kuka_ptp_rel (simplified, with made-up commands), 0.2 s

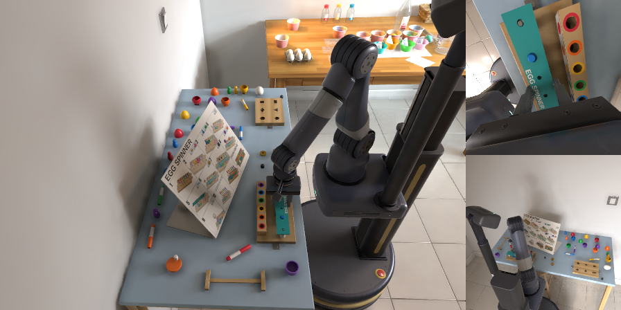R joints -37 22 113 0 44 -54, 320 194 54, 0 0 -100, 100 1 0, 41. Torso joints 417. Base. Camera 407 874 957, 8 -71 -70, -100 -6 -5

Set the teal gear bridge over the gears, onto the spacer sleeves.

PTP_REL {A1 0.02, A2 0.72, A3 0.21, A4 0.00, A5 -0.93, A6 -0.02}
GRIP(30.9)
